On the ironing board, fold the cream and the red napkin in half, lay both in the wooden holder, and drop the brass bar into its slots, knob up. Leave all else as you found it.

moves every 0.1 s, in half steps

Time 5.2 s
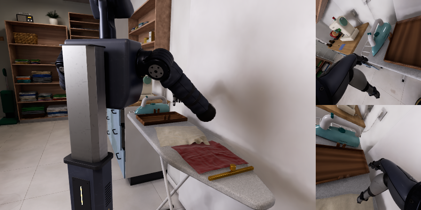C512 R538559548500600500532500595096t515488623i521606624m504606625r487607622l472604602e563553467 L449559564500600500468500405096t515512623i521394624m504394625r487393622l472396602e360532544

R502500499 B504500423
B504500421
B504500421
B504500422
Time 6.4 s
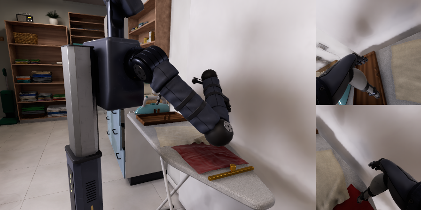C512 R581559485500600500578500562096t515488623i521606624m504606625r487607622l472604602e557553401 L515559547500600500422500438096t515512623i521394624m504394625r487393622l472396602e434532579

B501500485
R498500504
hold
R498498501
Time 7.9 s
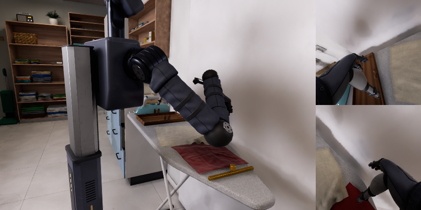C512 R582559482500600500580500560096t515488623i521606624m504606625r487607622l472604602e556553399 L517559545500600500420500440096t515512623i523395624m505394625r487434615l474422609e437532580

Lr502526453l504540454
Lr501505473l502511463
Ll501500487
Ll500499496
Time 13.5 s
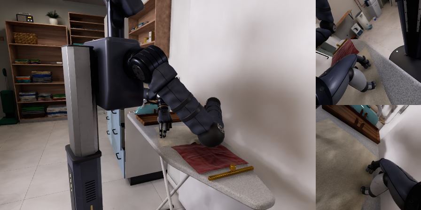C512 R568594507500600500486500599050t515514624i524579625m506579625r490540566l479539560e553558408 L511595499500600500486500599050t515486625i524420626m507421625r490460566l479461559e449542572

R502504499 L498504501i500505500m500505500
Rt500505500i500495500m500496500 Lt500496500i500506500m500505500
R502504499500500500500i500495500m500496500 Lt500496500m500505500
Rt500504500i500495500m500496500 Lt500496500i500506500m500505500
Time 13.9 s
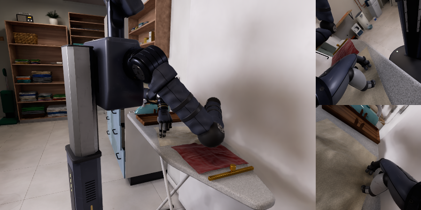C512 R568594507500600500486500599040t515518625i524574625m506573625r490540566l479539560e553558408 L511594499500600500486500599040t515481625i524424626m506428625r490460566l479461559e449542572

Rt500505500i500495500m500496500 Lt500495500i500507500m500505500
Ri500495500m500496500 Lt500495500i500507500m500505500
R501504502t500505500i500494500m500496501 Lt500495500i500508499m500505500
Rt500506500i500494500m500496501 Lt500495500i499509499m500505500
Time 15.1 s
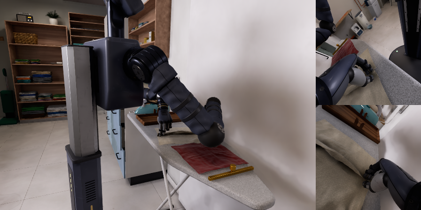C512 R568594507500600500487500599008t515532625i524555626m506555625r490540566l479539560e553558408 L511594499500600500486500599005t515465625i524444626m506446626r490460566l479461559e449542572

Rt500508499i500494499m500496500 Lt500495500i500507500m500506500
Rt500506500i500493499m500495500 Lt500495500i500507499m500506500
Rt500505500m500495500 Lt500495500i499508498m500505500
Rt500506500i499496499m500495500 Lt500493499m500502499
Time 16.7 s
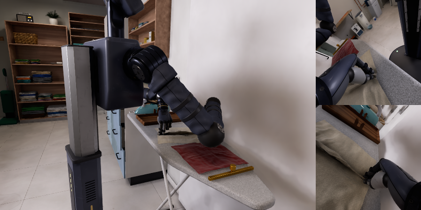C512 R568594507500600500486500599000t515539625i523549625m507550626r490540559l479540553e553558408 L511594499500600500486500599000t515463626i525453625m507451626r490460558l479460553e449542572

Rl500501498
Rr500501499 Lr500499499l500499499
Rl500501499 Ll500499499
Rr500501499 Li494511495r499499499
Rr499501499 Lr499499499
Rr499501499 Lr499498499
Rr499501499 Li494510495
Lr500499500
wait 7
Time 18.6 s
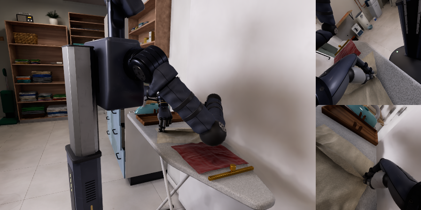C512 R568589507500600500486500599000t515539625i523548625m508549626r489543556l478542551e554556409 L511589499500600500486500599000t514462625i524453625m507452626r490457556l478458551e450540573

R502480499m497488493 L497478499t504474489i496509496
Rt502526490
Lt503474490
Lm498512494
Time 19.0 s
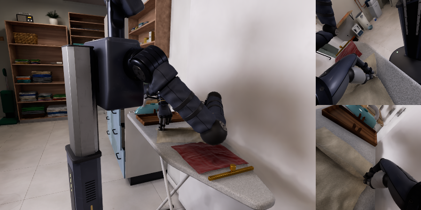C512 R568587507500600500487500599000t515539626i522549625m508550626r489543556l478542551e555556409 L511587499500600500486500599000t514462625i524453625m507452626r490457556l478458551e450538574

Rt502525490 Lt503475490
Rm497488494
hold
hold
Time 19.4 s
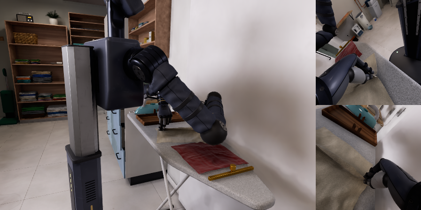C512 R568587507500600500487500599000t515539626i522549625m506549626r489543556l478542551e555556409 L511587499500600500486500599000t513462625i524453625m505452626r490457556l478458551e450538574

hold
hold
R502486499500496500500 L500486493497498499500
R502468499497492499500 L502470485497494499500
R502446496494488499500 L507448474496488500500
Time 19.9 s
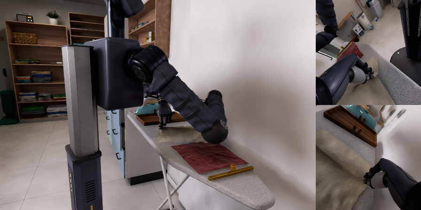C512 R568584507500600499484501599000t515539625i522549625m506549626r489543556l478542551e556554410 L511584498500600499484501599000t513462625i524453625m505452626r490457556l478458551e451538574

R504428495492486498500 L510428468493484500500
R505416497490484499500 L511418465491482496500
R503414501487482499500 L508416464488482496500
R498424508483482496500 L506426472483484496500
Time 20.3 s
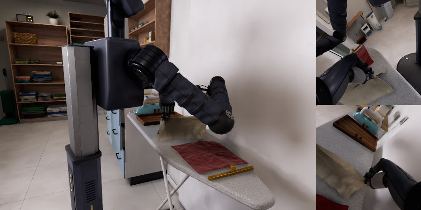C512 R569567506502600492472508596000t515539625i522549625m506549626r489543556l478542551e563546416 L514567490503600492472508596000t513462625i524453625m505453626r490457556l478458551e455535574

R496442517480484494500 L501444487478486495500
R490476530474488493500 L495478510474490493500
R484508543473492491500 L486512530473494491500
R480534555475496490500 L480536548476496492500
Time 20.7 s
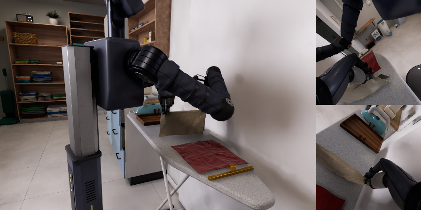C512 R568560510508597478465523591000t515539625i522549625m506549626r489543556l478542551e567538430 L514560489508597478465524591000t514462625i524453625m505453626r490457556l478458551e445537576

R478546559479500492500 L477550557481498493500
R479550560485500495500 L475556561485500495500
R479550560492500495500 L476556563491500496500
R478552559495500496500 L477554562493500497500
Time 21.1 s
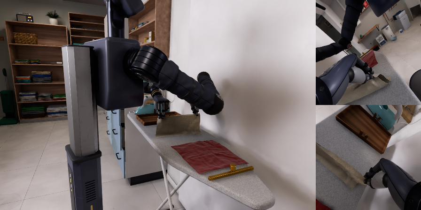C512 R562572524514592464466538586000t515539625i522549625m506549626r489543556l478542551e562538446 L508571503514592465466538586000t514462625i524453625m505453626r490457556l478458551e426539577

R479552556496500498500 L477554557494502499500
R482550554 L477554554m500510494e461496498
R483550551 L480554551500500500500e468494499
R484548546 L482550547
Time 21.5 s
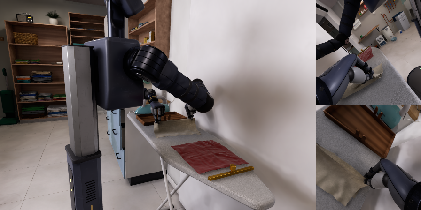C512 R558583536514591462467541585000t515539625i522549625m506549626r489543556l478542551e555538457 L504583515515591462467541585000t514462625i524453625m506453626r490457556l478458551e417539576

R484544543 L483546544
R485536540e480490539 L485538540
R487528536e485482533 L485530536
R493518526e490484525 L488522526
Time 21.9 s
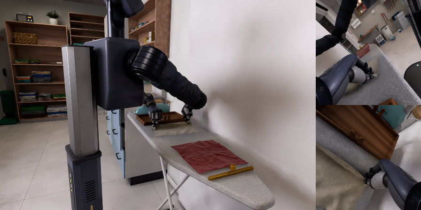C512 R554591545514591462467541585000t515539625i522549625m506549626r489543556l478542551e549536465 L500591524515591462467541585000t514461625i524453625m506452626r490457556l478458551e413539575

R495510515e495490518 L493512516
R499504506e500494507 L497506507
Re501498502
hold
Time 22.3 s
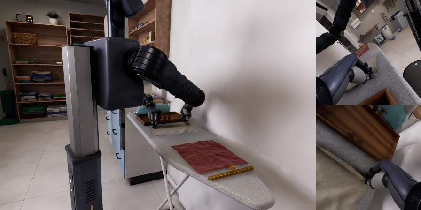C512 R553593547515591462467540585000t515539625i522549625m506549626r489543556l478542551e548535468 L499593526515591462467541585000t514461625i524453625m506452626r490457556l478458551e412539575

hold
R502498499t503524490m499489493 L499498498i496509496
R500496500t502516494i500496498m500496496r500499502l500499501 Lt503484493i498502498m500503496r500501502l500501501
R499496503t501500498i502508500m500509499r501498506l501499503e507488503 L498496501t502500498i501490502m501490500r500501504l501501503
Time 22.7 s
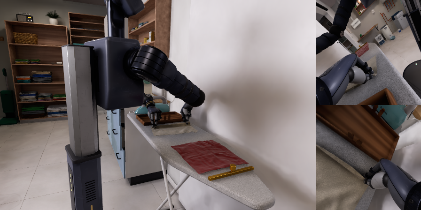C512 R553592547515592462467540585000t515539625i522549625m507550626r490542557l478541552e548535467 L499592526515591462467541585000t514461625i523451625m506451625r490458557l478459551e412539575

R500492507t500489499i502516501m500515500l501498507e507482503 L497494507503500501500t501511499i501483501m500483500r500503507l501503506
R497480511507500503500t500486499i501517500m499516499l501498506e513484499 L496482512507500503500t500515500i501483500m500484500r500502508l501502507
R493468511515500505500t500486500i500515500m500512500r500500502e524486482 L496468512513500506500i499487499m500487500
R501448494524500508500t500494500i500506499m500505500r500500502l500499502e545496451 L501446494524500508500t500506500i499494499m500494499r500500502
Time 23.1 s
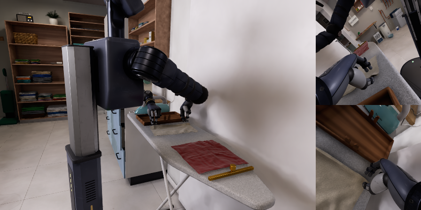C512 R552587550513594470466533588026t515526624i524568626m506567625r490540562l479539558e552531467 L498587529512594469466533588026t515474624i524433625m506433625r490460565l479461559e411535576

R510434470529500512500i500501499l500500502 L510432470531500511500t500501500i499499500m500498500r500500501l500500501
R521432440529500512500i500499500r500500502 L520430442531500511500r500500501l500500501
R530436420526500512500r500500502e546526386 L530436420527500509500
R533446410523500509500r500500502 L533444410521500508500
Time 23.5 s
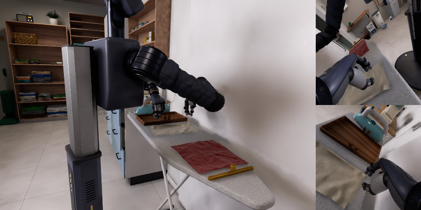C512 R557573537504599490464510593027t515526624i524568626m506568625r490540565l478539560e564534446 L503573516504599491464510593026t515474624i523433625m506432625r490460566l479461560e423532580

R533454413519500507500 L531452414519498507500
R524464433513500506500 L524464433513498506500
R514476455509500504500 L516476457508500505500
R506490480504500502500 L506490480504500502500
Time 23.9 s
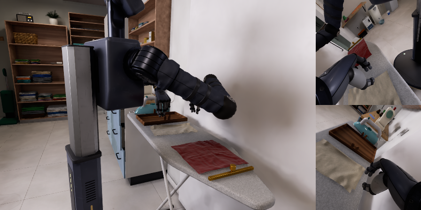C512 R562566525501600501464500593027t515526624i524568626m506568625r490540566l479539560e568537427 L508566503500600500464500593026t515474624i523433625m506432625r490460566l479461560e443533579

R502498496
hold
hold
hold
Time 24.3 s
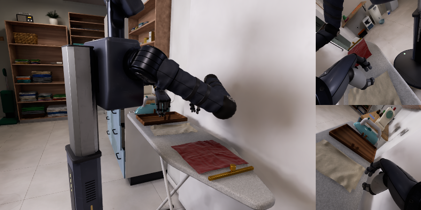C512 R562566525500600500464500593027t515526624i524568626m506568625r490540566l479539560e568537427 L508566503500600500463500593026t515474624i523433625m506432625r490460566l479461560e444533578

hold
R503502486t500492500i500508500m500509500 L506502487t500509500i500491500m500492500
R508506471t500484500i500517500m500517500 L512504471t500517500i500483500m500483500
R517510449500498500500 L522508448
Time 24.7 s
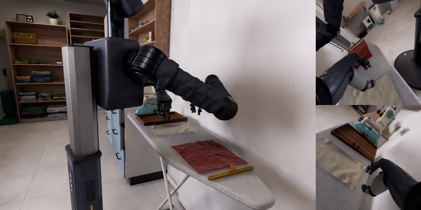C512 R563567522500600500464500593041t515519624i524575626m506575626r490540566l479539560e569537424 L509567500500600500463500593041t515481624i523425626m506425625r490460566l479461560e447534577

R525514427t500490500 L532514430500498500500
R530516413 L538516414
R531518407500498500500 L540518406500498500500
R533518406 L539518404
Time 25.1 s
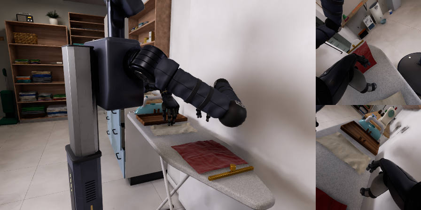C512 R571571502500600500462500593060t515509624i524584626m506585625r490540566l479539560e568537407 L519571480499600500462500593060t515491624i523416625m506415625r490460566l479461560e464540567

R532518404498498501500 L540518406
R532518404 L542518405499498498500
R533518406500498500500 L542518405e565510426
R531520407 L540518406501498497500
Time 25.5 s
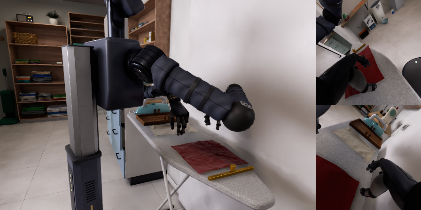C512 R579575481500600500461500592060t515509624i524584626m506585625r490540566l479539560e565534388 L529575460500600500461500592060t515491624i523416625m506415625r490460566l479461560e480544551

R530522408500498500500 L540518409
R528526416 L535524417499498498500e549488436
R524532426498498501500 L532532428e540486444
R520538442 L529538444e522502448
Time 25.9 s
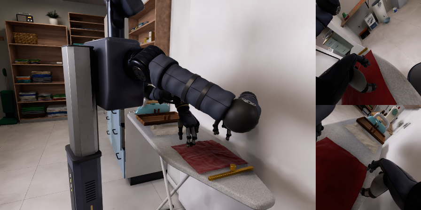C512 R584580465500600500460500592060t515509624i524584626m506585625r490540566l479539560e561530374 L536580444500600501460500592060t515491624i523416625m506415625r490460566l479461560e491542536

R517540456 L520540457e510512456
R510532470 L512532471
R505520482 L507520484500498500500
R502508492 L503510493
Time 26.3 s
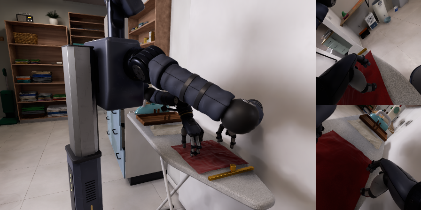C512 R587587457500600500460500592060t515509624i524584626m506585625r490540566l479539560e559529371 L540587436500600501460499591060t515491624i523416625m506415625r490460566l479461560e493544528

hold
L498500501
hold
hold
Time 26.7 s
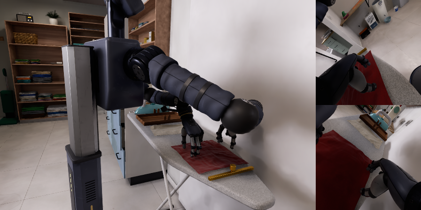C512 R587587457500600500460500592060t515509624i524584626m506585625r490540566l479539560e558529370 L539587436500600500460500591060t515491624i523416625m506415625r490460566l479461560e493545528

R497518495500504500500t500505500i500496500m500496500 L500518504500504500500t500495500i500504500m500504500
R495534492500506500500t500506500m500495500 L502536506500508500500t500494500i500505500m500505500
R496534493500504500500t500506500i500496500m500495500 L500534504t500494500i500505500m500505500
R499524498t500504500i500495500m500495500 L499524503t500495500i500505500m500505500
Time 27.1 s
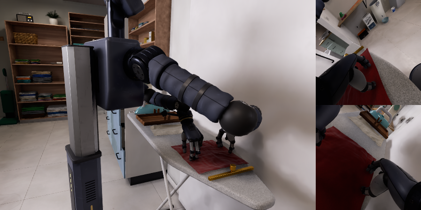C512 R586593456500600500462500593051t515514624i524581626m506580626r490540566l479539560e557530370 L540593437500600501463499593051t515486624i523421625m506420625r490460566l479461560e492546528

R501514502t500504500i500495500m500495500 L499514503t500496500i500505500m500505500
Ri500495500m500495500 L501506502t500496500i500505500m500505500
R499504498t500504500i500494500m500495500 L501504502500500500500t500496500i500505500m500505500
Rt500504500i500494500m500495500 Lt500496500i500505500m500505500
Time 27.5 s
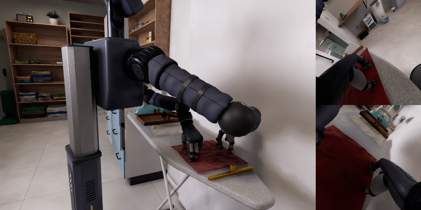C512 R586594456500600500463500593041t515518624i524574626m506575625r490540566l479539560e557531370 L540595437500600500463500593041t515481624i524424626m506426625r490460566l479461560e491547528

R501504497t500504500i500494500m500495500 Lt500496500i500505500m500505500
Rt500504500i500494500m500495500 Lt500496500i500506500m500505500
Rt500504500i500493500m500495500 Lt500496500i500506500m500505500
Rt500504500i500493499m500495500 Lt500496500i500506500m500505500
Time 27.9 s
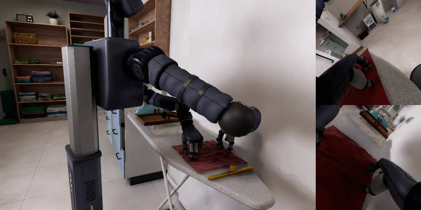C512 R586594456500600501463499593032t515522624i524570626m506569625r490540566l479539560e557531370 L540594437500600499463501593032t515477624i524428626m506432625r490460566l479461560e491547528

Rt500505500i500492499m500495500 Lt500496500i500507499m500505500
Rt500505500i500492499m500495500 Lt500496500i500507499m500505500
Rt500505500m500495500 Lt500496500i500507499m500505500
Rt500505500i500495500m500495500 Lt500495500i500505500m500505500
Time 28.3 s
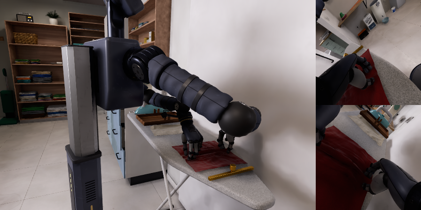C512 R586594456500600500463500593022t515525625i524562625m506563626r490540566l479539560e557531370 L540594437500600500463500593022t515474625i524435625m506438625r490460566l479461560e491547528

Rt500506500i500496500m500494500 Lt500495500i500505500m500505500
Rt500507499i500495500m500494499 Lt500494500i500505500m500505500
Rt500508499i500495500m500494500 Lt500493500i500505500m500505500
Rt500503499i500495500m500495500 Lt500492499i500505500m500505500
